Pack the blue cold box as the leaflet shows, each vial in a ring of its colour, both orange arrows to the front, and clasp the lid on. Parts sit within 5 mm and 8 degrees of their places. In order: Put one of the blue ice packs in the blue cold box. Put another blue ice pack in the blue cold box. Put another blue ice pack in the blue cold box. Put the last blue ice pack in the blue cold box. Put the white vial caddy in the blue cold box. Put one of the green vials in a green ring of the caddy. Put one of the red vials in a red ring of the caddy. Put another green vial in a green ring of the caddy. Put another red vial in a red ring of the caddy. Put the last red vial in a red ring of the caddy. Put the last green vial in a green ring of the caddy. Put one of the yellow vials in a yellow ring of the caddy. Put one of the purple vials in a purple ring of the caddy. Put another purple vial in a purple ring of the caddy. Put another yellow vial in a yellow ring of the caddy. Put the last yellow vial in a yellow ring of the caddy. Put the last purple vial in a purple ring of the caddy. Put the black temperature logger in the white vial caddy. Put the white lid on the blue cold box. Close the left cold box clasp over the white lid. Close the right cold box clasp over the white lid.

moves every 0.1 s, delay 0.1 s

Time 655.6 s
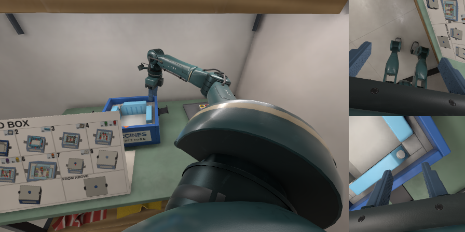C538 R472590408482598506529500596048e536551358 L394534263500600501551499586110e398512196 E441538

R549502493499518498500
R549502492498519498500
R549502492498519497500
R550502492498518497500
R549502492498518498500
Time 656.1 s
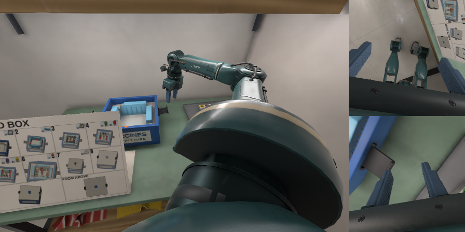C538 R501591403489599508562500578048e563541350 L394534263500600501551499586110e398512196 E441538

R549502492498518498500
R549502492498518498500e527482479
R549502492498518498500e525484478
R549502492498518498500e522486479
R550502492497518498500
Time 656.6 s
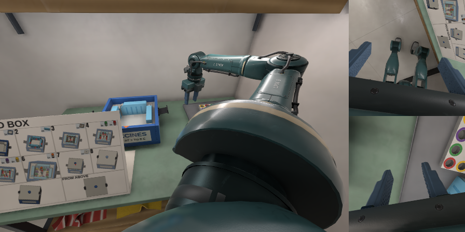C538 R527593399495600507584500554048e577531339 L394533263500600501551499586110e398512196 E441538

R549501492497518499500
R549502492497518498500
R549502491498518498500
R549502491498519499500e514493480
R549501491498519499500
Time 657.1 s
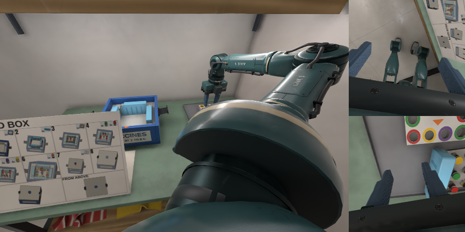C538 R550594395499600504597500526048e584525330 L394534263500600501551499586110e398512196 E441538

R544501492497517499500
R536501494498513499500
R525501496498509500500
R513501498
R503500499500501500500
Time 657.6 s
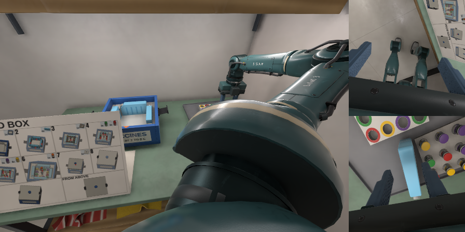C538 R568595392500600500600500502048e589523323 L394534263500600501551499586110e398512196 E441538

hold
hold
hold
hold
Re503509500
Re506518499
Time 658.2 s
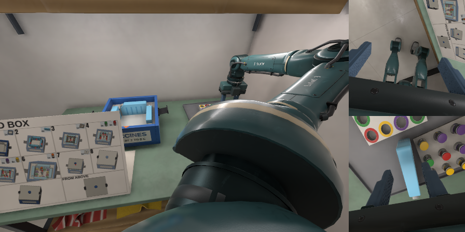C538 R569595392500600500600500502048e589523322 L394534263500600501551499586110e398512196 E441538

Re507523498
Re506524498
R500499500e504523500
Re503522500
R501499500500501499500e502525501
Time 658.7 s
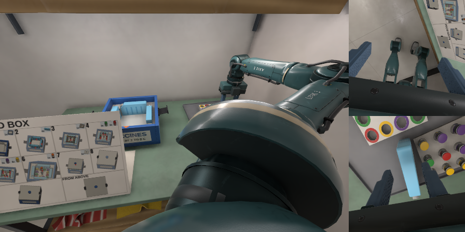C538 R568595392500600500600500502048e592536322 L394534263500600501551499586110e398512196 E441538

Re502525500
Re500523501 Le500500500
R500499500e499521501
Re498523501
R501499500e497524501
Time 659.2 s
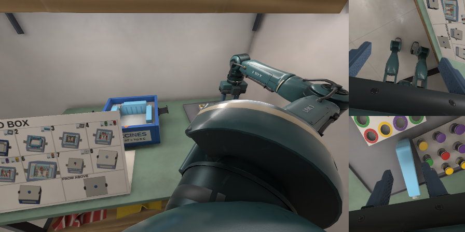C538 R568594392500600500600500501048e592548322 L394533263500600501551499586110e398512196 E441538

hold
hold
R500500500
hold
hold
R499508489e507497488
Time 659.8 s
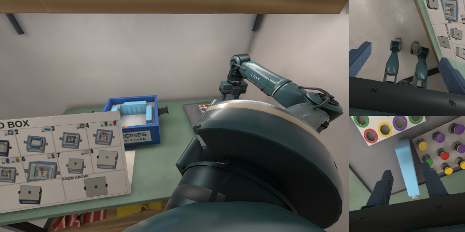C538 R569595392500600500600500502048e592552322 L394534263500600501551499586110e398512196 E441538

R499516478e512496479
R500522473
R499526476
R499527484
R500524493
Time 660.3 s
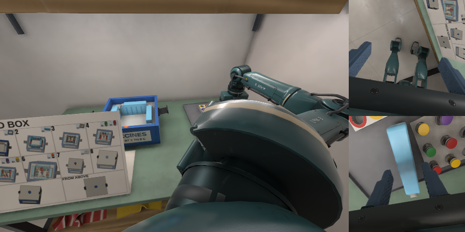C538 R568605381500600500600500501048e596551314 L394534263500600501551499586110e398512196 E441538

R501514499
hold
R500500500
R499500500501500500500
Re500503499
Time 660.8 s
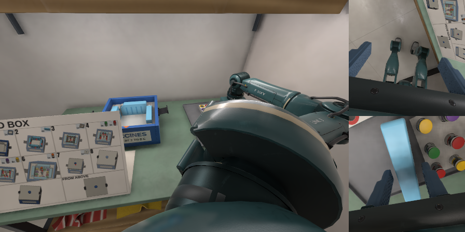C538 R568610380500600500600500501048e597552312 L394534263500600501551499586110e398512196 E441538

R500500500
hold
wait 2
R500500500500500500474
hold
hold
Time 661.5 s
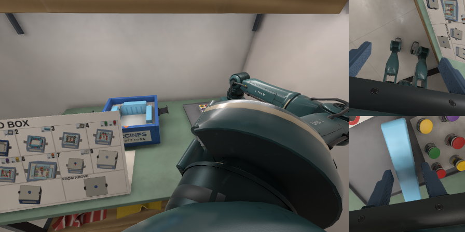C538 R568610380500600500600500501037e597553312 L394534263500600501551499586110e398512196 E441538

hold
hold
hold
R500493500
R500480500
R496468500e499495504
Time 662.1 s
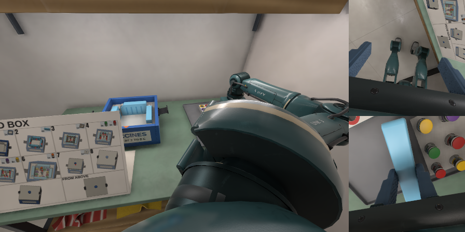C538 R568608380500600500600500501030e597552311 L394534263500600501551500586110e398512195 E441538

R489460499500497500500e498496506
R478464498500492500500e497486510
R467473497500486500500e497481511
R458481496500483500500
R454484496499481501500
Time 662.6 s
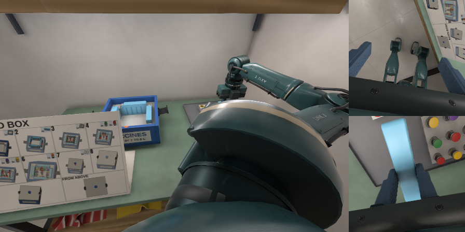C538 R560592379500600501599500512030e596547315 L394533263500600501551500586110e398512196 E441538

R453485496499481501500e489488522
R453485495500481500500e488488522
R453485494500481500500
R453485495500481500500
R453485495500481501500
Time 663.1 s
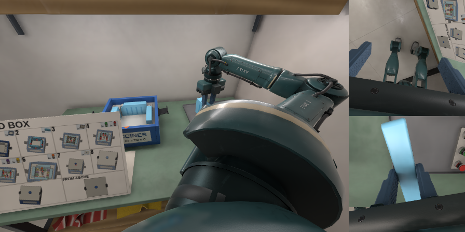C538 R536585377500600500589500545030e589543327 L394534263500600501551499586110e398512195 E441538

R453484495500481501500
R453485495500481500500
R453487495499481500500
R453490495499482500500
R453493495500482500500
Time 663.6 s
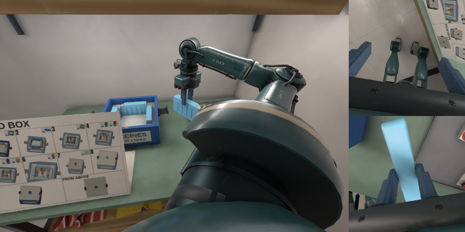C538 R512578374500600500568500573030e576541341 L394534263500600501551499586110e398512195 E441538

R452496494500481501500
R451497494500481501500
R451499494500481500500
R452500495500481500500
R452499495500481500500
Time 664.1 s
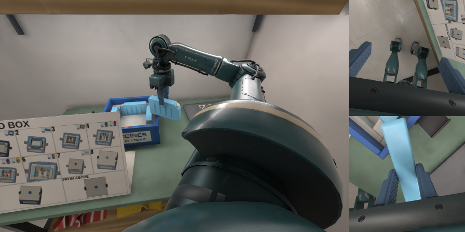C538 R487575371500600500540500592030e556541353 L394534263500600501551500586110e398512195 E441538

R451499494500481500500e457497512 Le501500500
R451499494500481500500
R452498494500481501500
R453500494500481501500
R456503495500482500500
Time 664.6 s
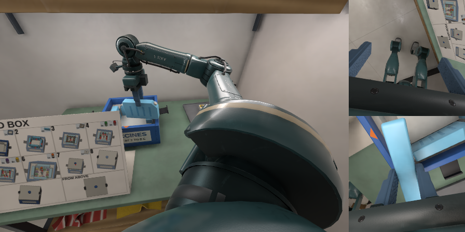C538 R461575368500600500506500600030e532540359 L394534263500600501551500586110e398512195 E441538

R464508496500485500500
R477514497
R490513498500497501500
R498506500
R500500500
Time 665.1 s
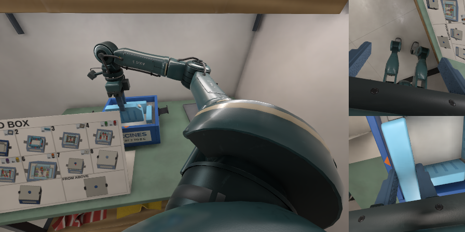C538 R446580366500600500485500599030e518541359 L394534263500600501551499586110e398512195 E441538

hold
hold
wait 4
R502509499
R502521497500501500500
R502529497
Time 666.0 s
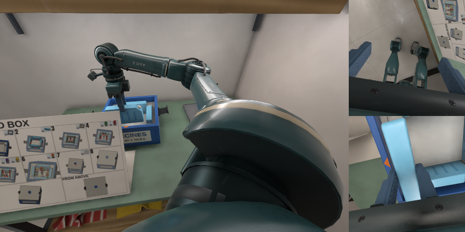C538 R446581366499600500484500599030e518542359 L394534263500600501551499586110e398512195 E441538

R501530497
R501530497
R501529497
R501526498
R500521499
